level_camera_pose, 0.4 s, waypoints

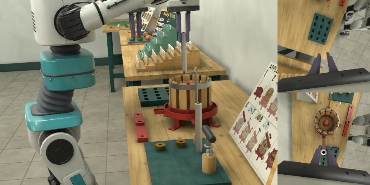R 178 232 1698, 0 100 4, -100 0 -6, 21. L -26 250 2049, 0 100 0, -86 0 -51, 25. Base. Camera 554, -1 26 97, 100 5 0
R545558674500600504400500494021 L494562762500600500414500449025 B500500500

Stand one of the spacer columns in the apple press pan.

R545580674500600503400500493000 L493563762
